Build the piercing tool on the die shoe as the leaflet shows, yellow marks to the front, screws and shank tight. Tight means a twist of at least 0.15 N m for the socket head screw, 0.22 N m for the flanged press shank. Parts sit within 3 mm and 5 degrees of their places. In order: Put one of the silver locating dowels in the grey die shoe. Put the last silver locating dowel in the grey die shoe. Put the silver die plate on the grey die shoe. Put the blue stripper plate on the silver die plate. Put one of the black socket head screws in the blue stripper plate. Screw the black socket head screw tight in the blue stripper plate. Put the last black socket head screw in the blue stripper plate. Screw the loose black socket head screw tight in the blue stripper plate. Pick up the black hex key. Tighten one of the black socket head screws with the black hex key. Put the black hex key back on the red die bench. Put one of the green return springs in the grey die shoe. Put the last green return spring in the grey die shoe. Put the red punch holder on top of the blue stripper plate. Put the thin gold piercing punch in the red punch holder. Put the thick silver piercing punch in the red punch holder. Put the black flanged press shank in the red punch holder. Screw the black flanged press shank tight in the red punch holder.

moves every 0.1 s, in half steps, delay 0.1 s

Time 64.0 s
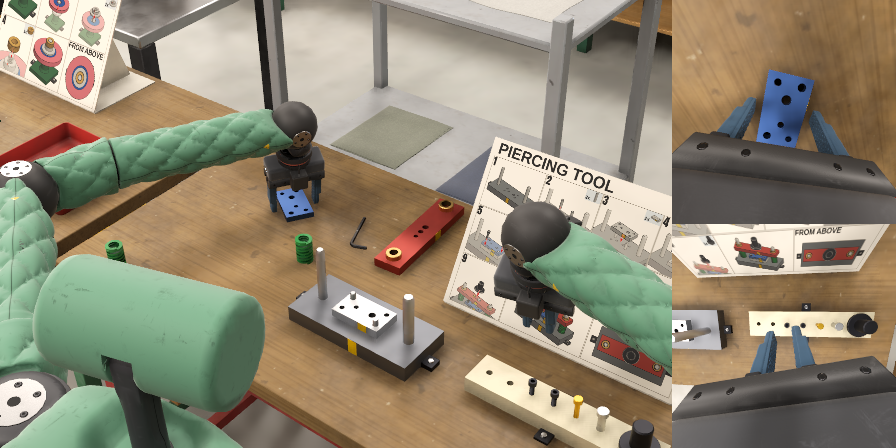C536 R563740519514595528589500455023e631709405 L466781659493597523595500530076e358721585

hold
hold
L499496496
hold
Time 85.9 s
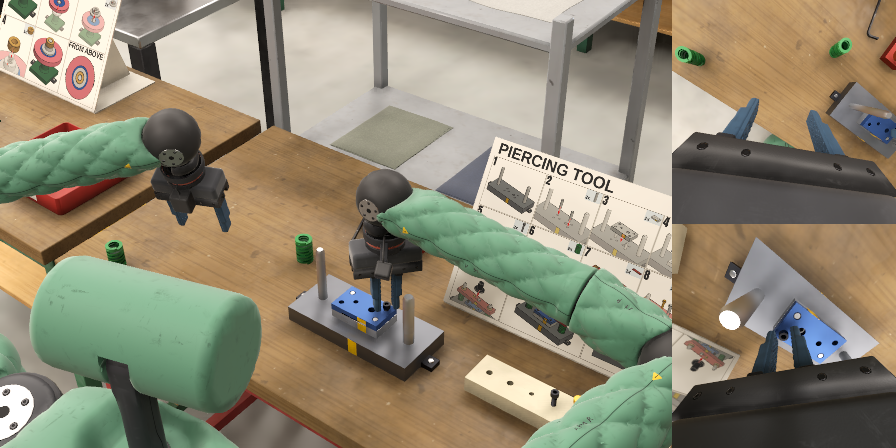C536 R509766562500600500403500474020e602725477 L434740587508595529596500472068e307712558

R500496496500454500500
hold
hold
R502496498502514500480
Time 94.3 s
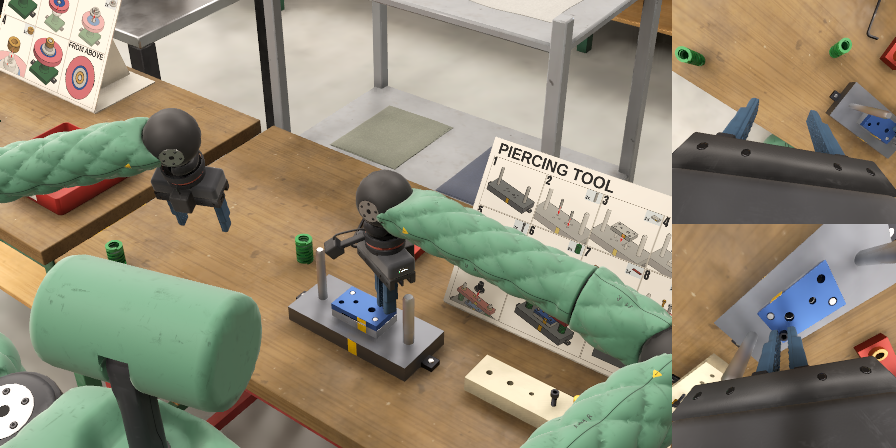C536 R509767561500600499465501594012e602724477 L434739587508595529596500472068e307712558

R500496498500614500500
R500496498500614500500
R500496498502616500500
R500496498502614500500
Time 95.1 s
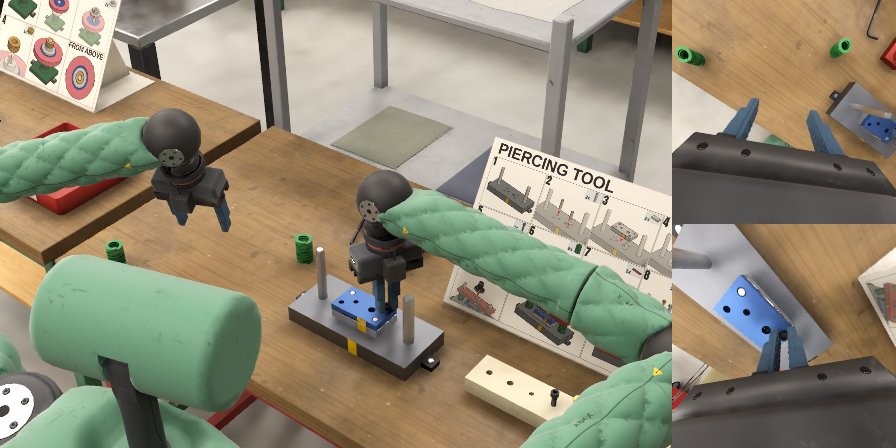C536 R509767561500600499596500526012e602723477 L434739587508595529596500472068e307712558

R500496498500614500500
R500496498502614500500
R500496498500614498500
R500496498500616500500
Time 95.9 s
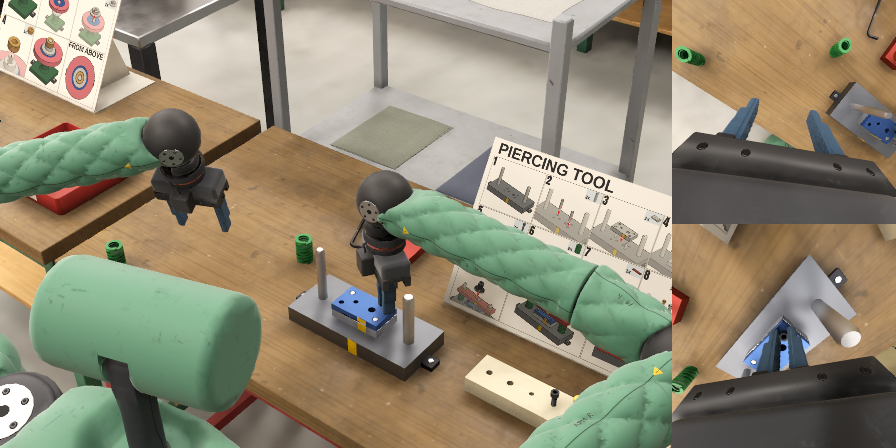C536 R509767561500600500517500402012e602723477 L434740587508595529596500472068e307712558

R500496498500582500500
R500496498500534500500
hold
hold
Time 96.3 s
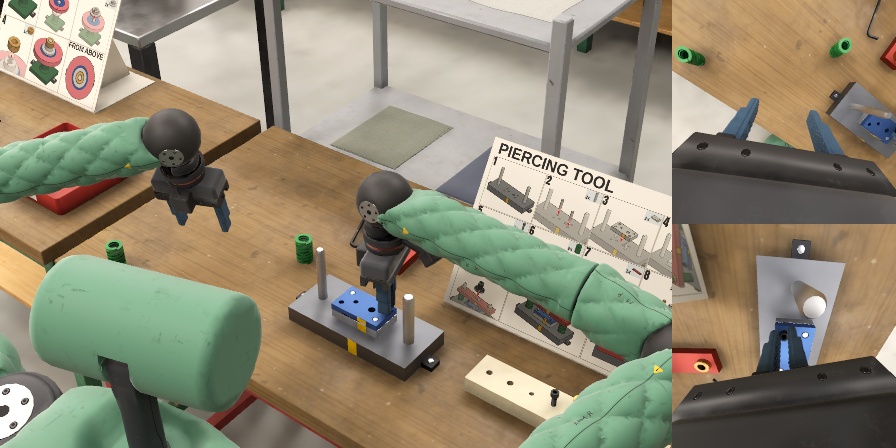C536 R509767561500600500461500408012e602722477 L434740587508595529596500472068e307712558

R500496498500496500514
R500496498500486500508
R500496498500448500500
R500498496500410500500
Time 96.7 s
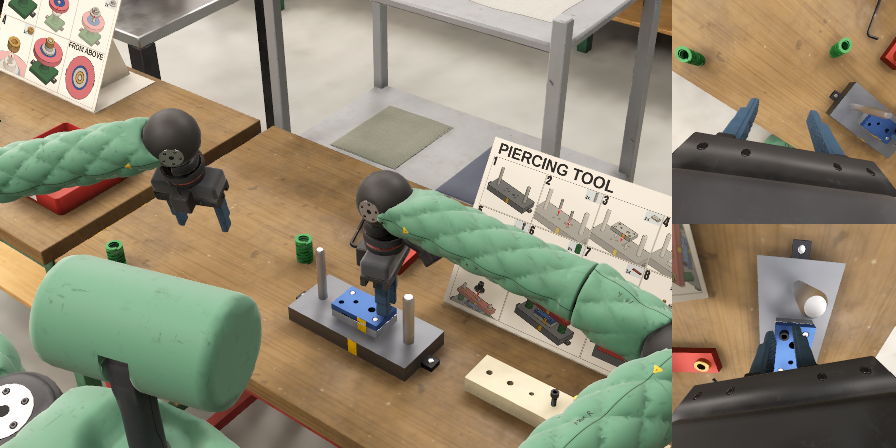C536 R509767562500600500464500407026e602722477 L434740587508595529596500472068e307712558

R500498496500392500500
R500498496500388500500
R500498498502390500500
R500496498502390500500
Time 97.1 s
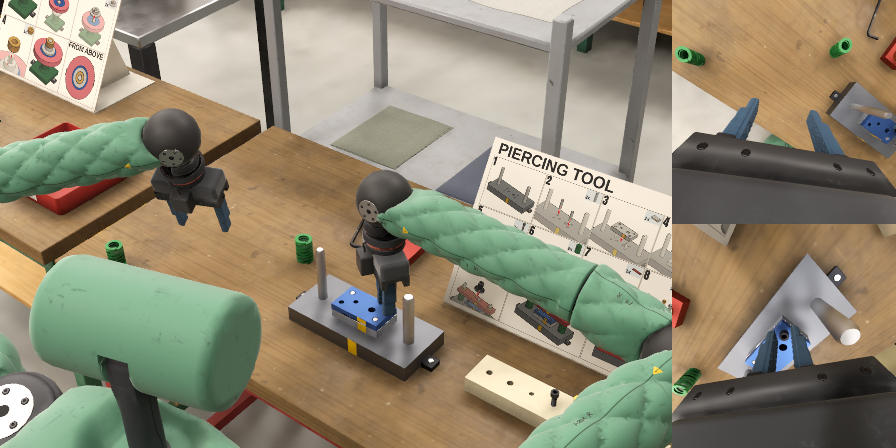C536 R509767561500600499535499406020e602723477 L434740587508595529596500472068e307712558

R500496496500388500500
R500496496500388500500
R500498498500390500500
R500498498500390500500e497500506
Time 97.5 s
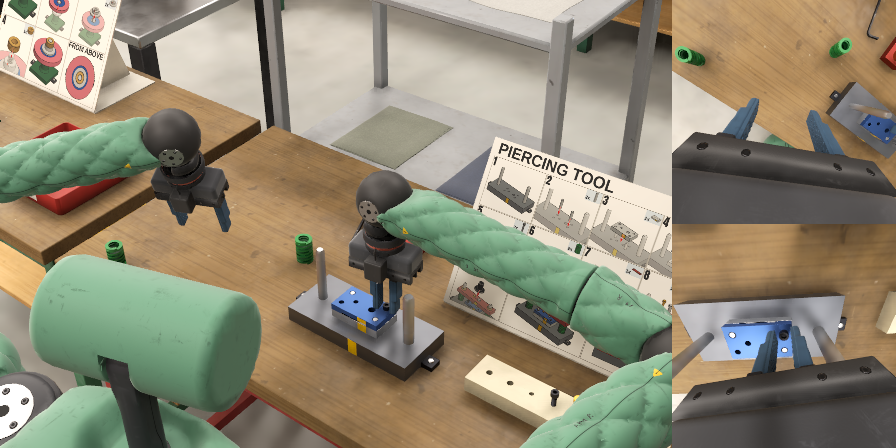C536 R509767561500600500592500460020e602724477 L434740587508595529596500472068e307712558

R500498498500390500500
R502496498500388500500
R500496496500388500500
R500496496500390500500
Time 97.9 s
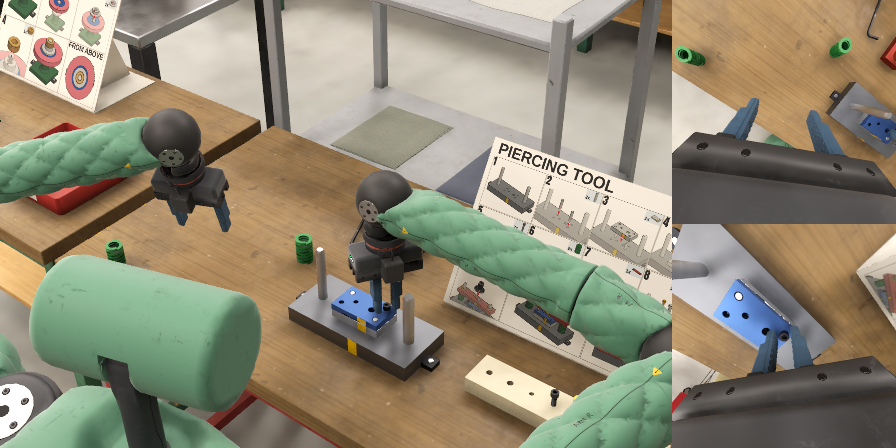C536 R509767562500600499592500538020e602723477 L434740587508595529596500472068e307712558

R500498498500390500500
R500498498500390500500
R500496498500390500500
R500496496500390500500
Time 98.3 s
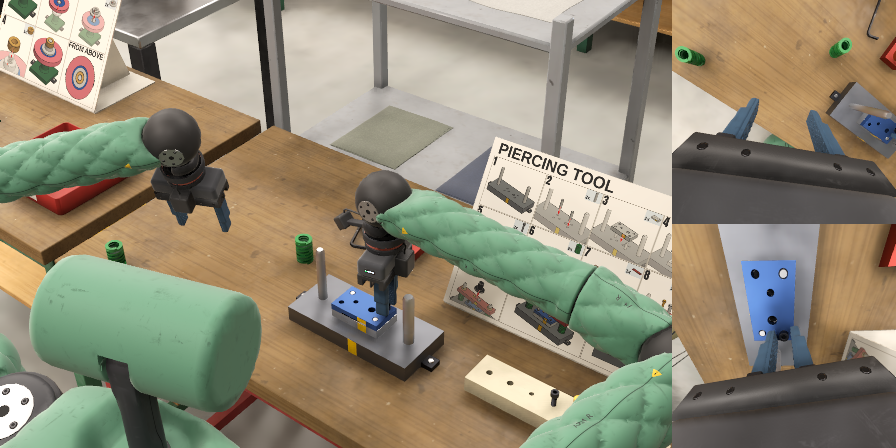C536 R509767562500600500536500593020e602724477 L434740587508595529596500472068e307712558

R500498496500388500500
R502498498500390500500
R502496498500390500500
R500496498500390500500
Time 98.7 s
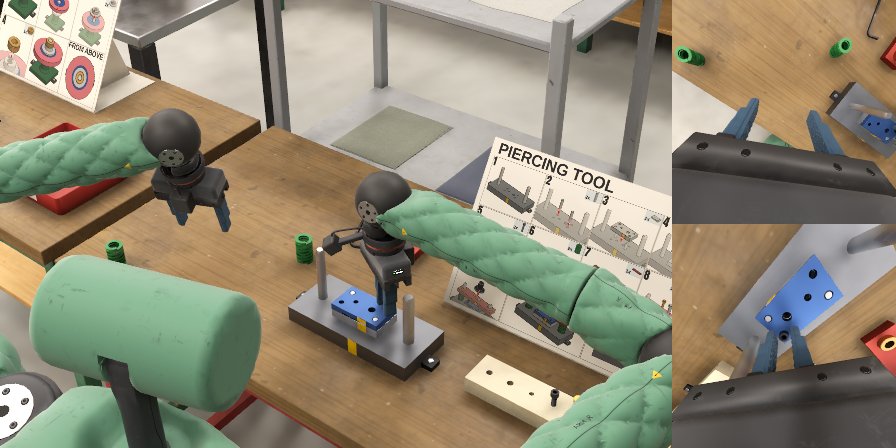C536 R509767562501600500458500591020e602725477 L434740587508595529596500472068e307712558

R500498496500390500500
R500498496500388500500
R500498496500388500500
R498496498500388500500
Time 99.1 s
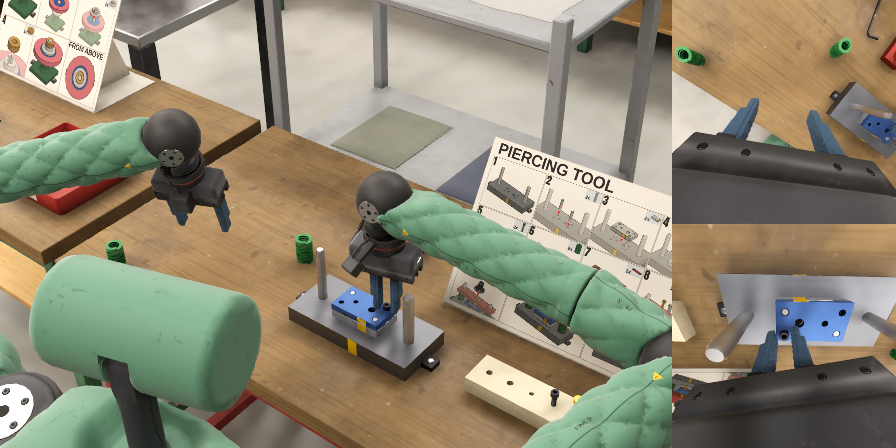C536 R509767561500600500406500534020e602725477 L434740587508595529596500472068e307712558

R500496498500388500500e495502505
R500496498500388500500
R500498496500408500500
R500498496500450500500
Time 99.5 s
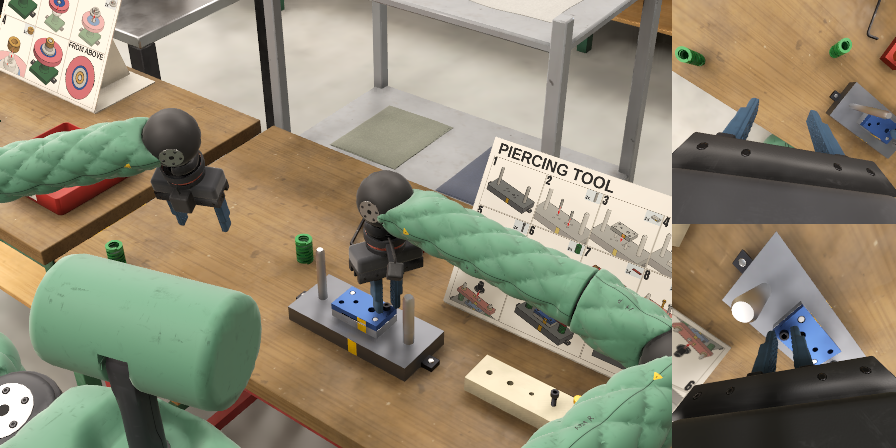C536 R509767562500600500411500455020e602725477 L434739587508595529596500472068e307711558

hold
hold
hold
R500498498500514500480
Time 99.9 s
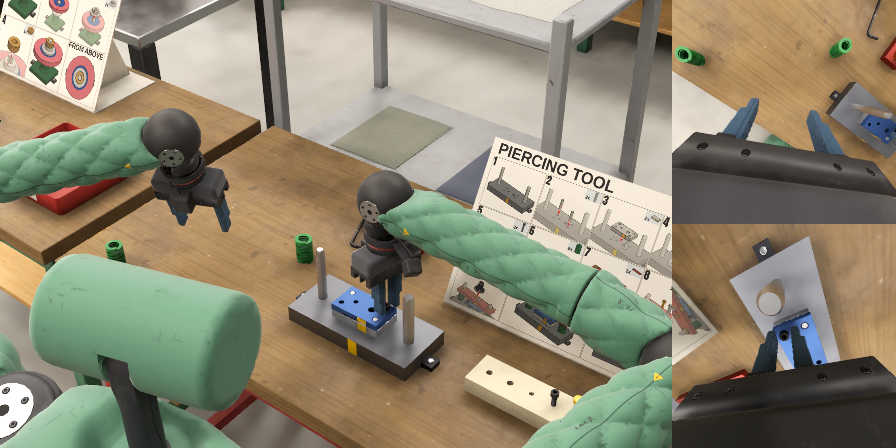C536 R509767561500600500423500437020e602725477 L434740587508595529596500472068e307711558

R500498498500534500500
R500498498500566500500
R500498498500596500500
R500498498500612500500
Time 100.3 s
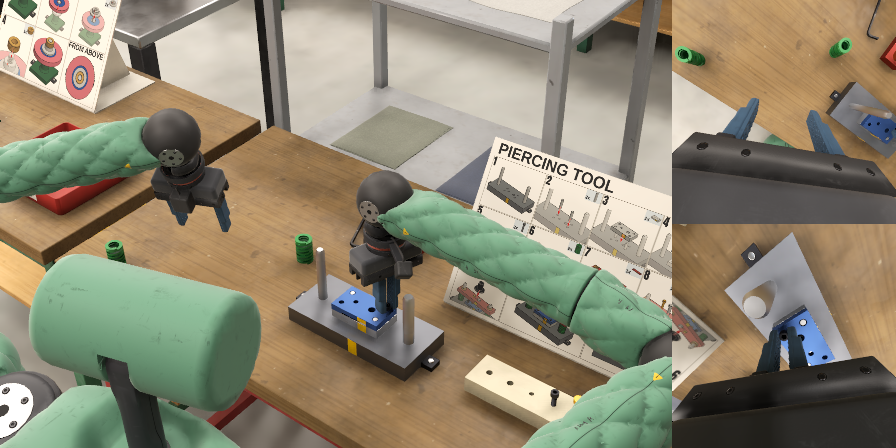C536 R509767561500600500410500457012e602725477 L434739587508595529596500472068e307711558

R500498498500614500500e498498504
R500498498500616500500
R500498498500616500500
R500498498500614500500
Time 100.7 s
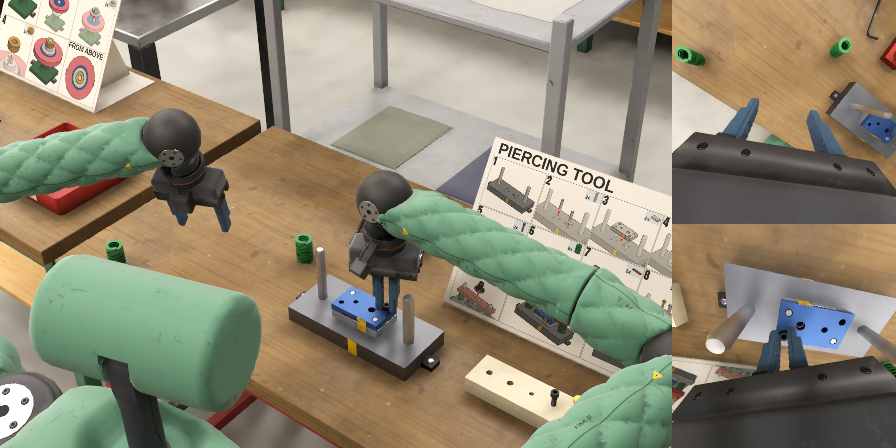C536 R509767561500600500407500538012e602724477 L434740587508595529596500472068e307712558

R500498498500614500500
R500498498500614500500
R500498498500614500500
R500498498500616500500
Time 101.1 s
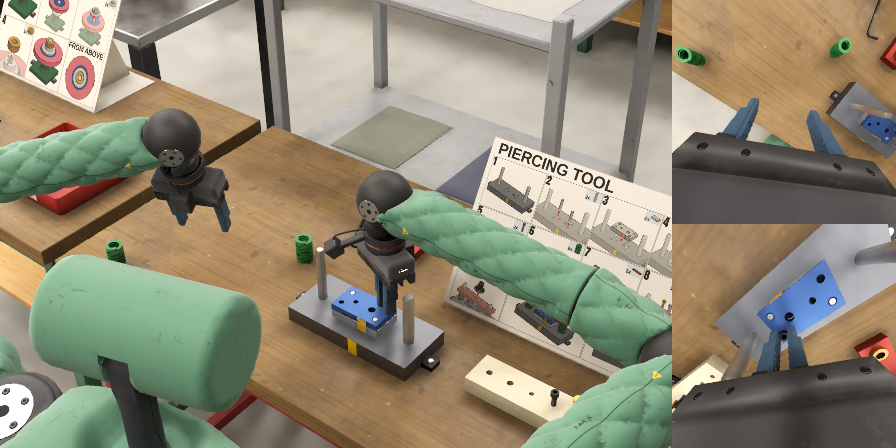C536 R509767561500600499465501594012e602725477 L434740587508595529596500472068e307712558

R500498498500612500500e498498504
R500498498500616500500
R500498498500614498500
R500498498500614498500
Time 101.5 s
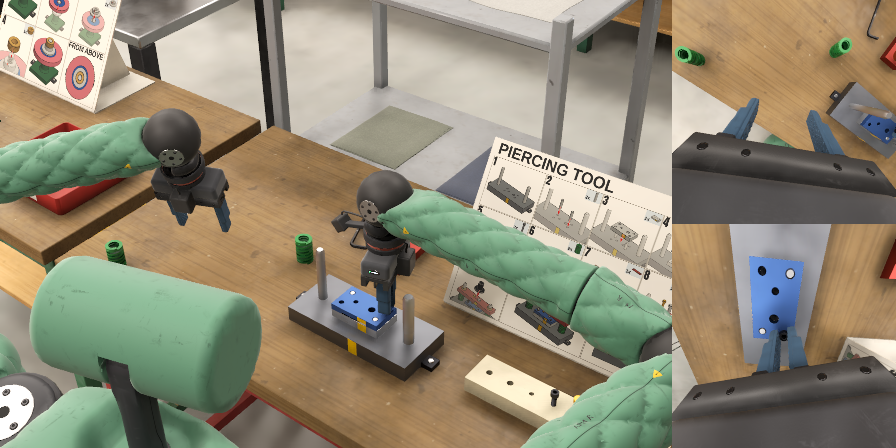C536 R509767561500600499546501589012e602724477 L434740587508595529596500472068e307712558

R500498498502614500500
R500498498502614500500
R500498498502616500500
R500498498500616500500
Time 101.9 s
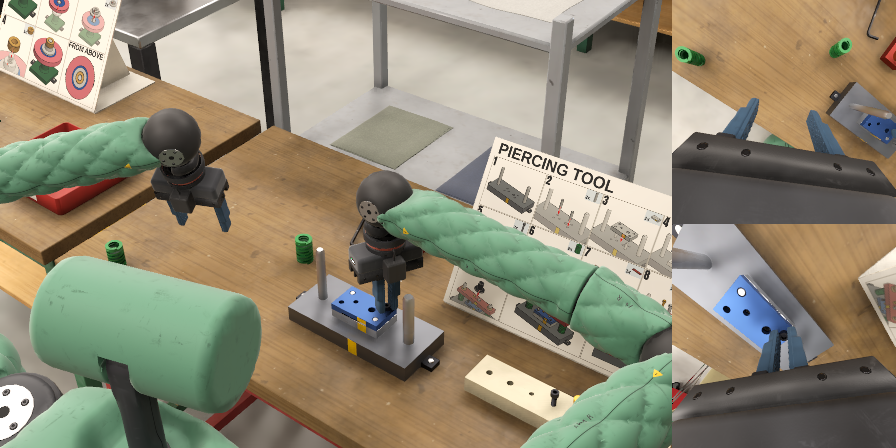C536 R509767562500600500596500526012e602724477 L434740587508595529596500472068e307712558

R500498498500614500500
R500498498500612500500
R500498498502614500500e495498505
R500498498502616500500
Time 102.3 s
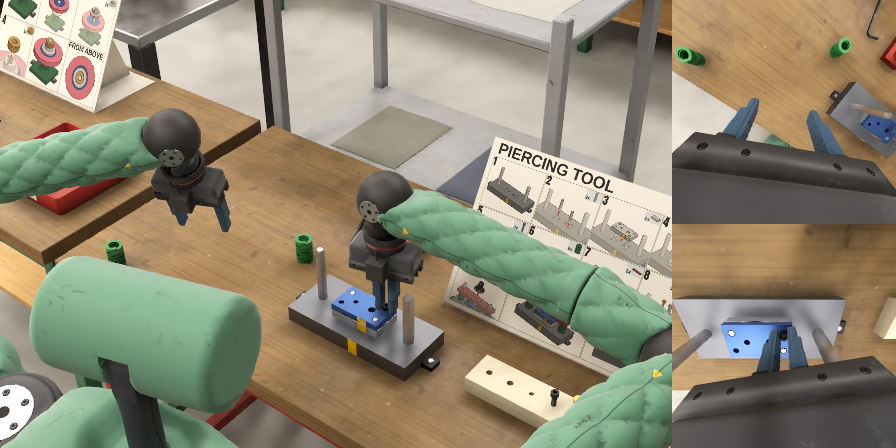C536 R509767562500600500585500447012e602724477 L434740587508595529596500472068e307712558

R500498498500614500500
R500498498500614500500
R500498498500614500500
R500498498500614500500
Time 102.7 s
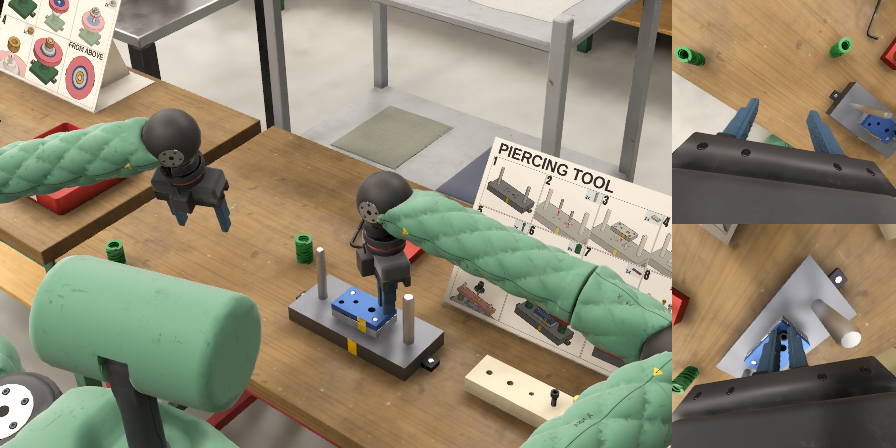C536 R509767561500600500517500401012e602723477 L434740587508595529596500472068e307712558

R500498498500582500500e495498505
R500498498500538500500
hold
hold
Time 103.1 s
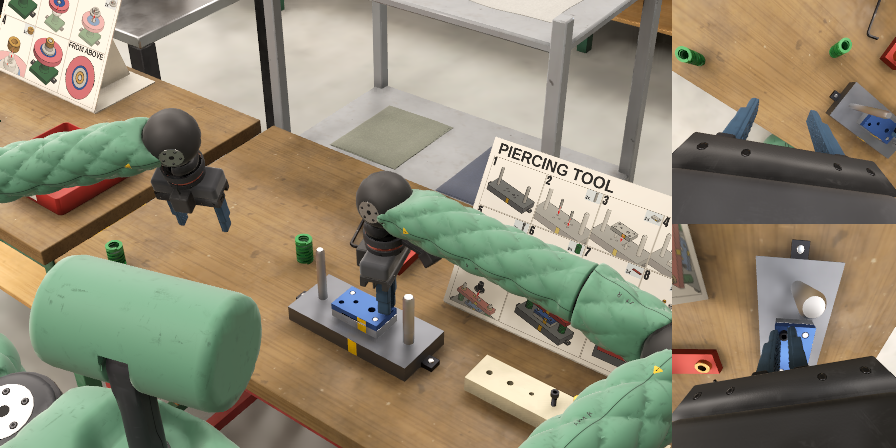C536 R509767561500600500460500408012e602722477 L434739587508595529596500472068e307712558

R500498498500494500514
R500498498500484500508
R500498498500448500500
R500496496500412500500
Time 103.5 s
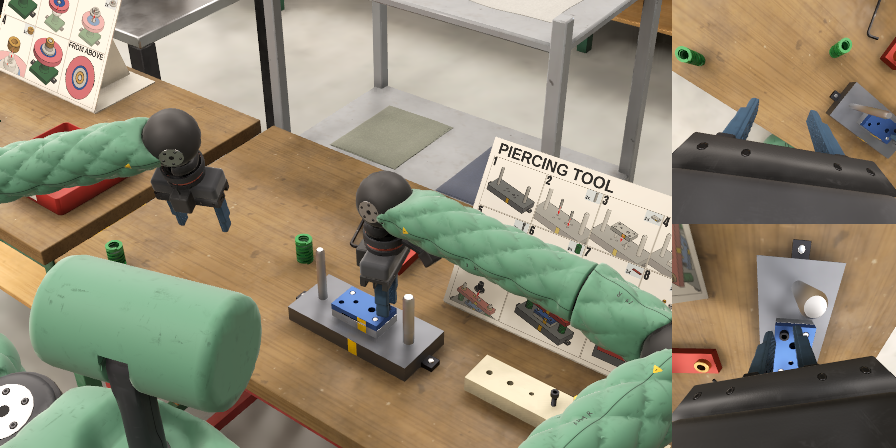C536 R509767562500600500464500407026e602722477 L434740587508595529596500472068e307712558

R500496496500394500500
R500496496502388500500
R500498498502388500500
R500498498500388500500
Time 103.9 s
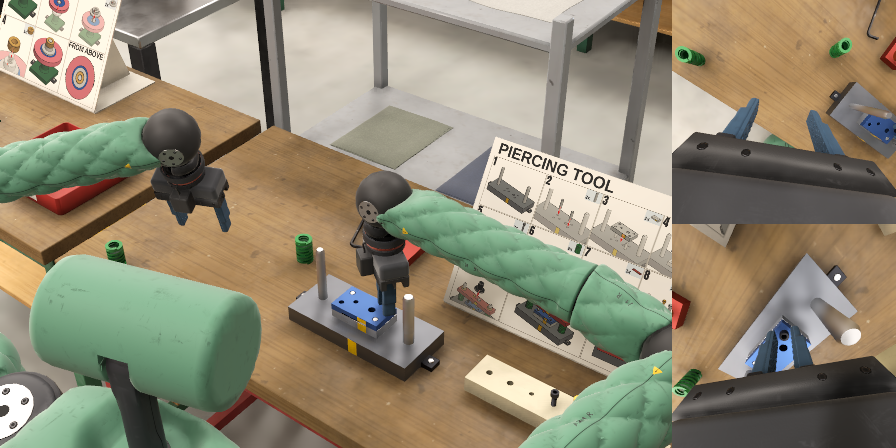C536 R509767562500600500533500406020e602723477 L434740587508595529596500472068e307712558

R500496498500390500500
R500496496500388500500
R500496496500390500500
R500498498500390500500
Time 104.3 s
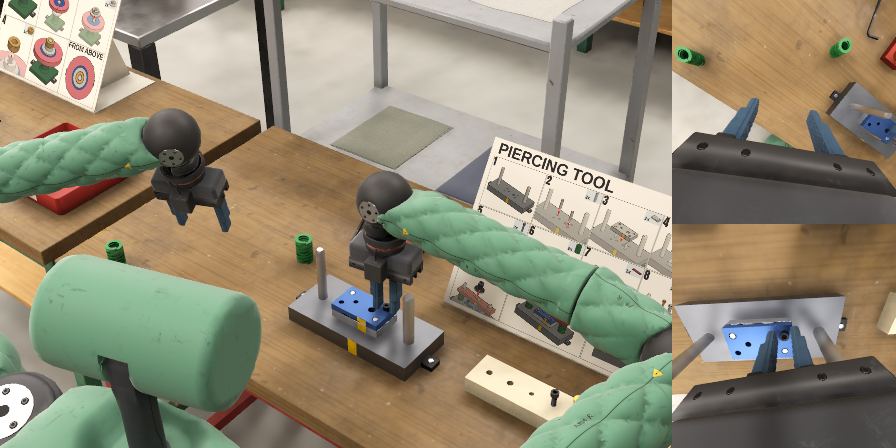C536 R509767562500600500592500460020e602724477 L434740587508595529596500472068e307712558

R500498498500392500500
R500498498500390500500e498500504
R500496496500390500500
R500496496500388500500
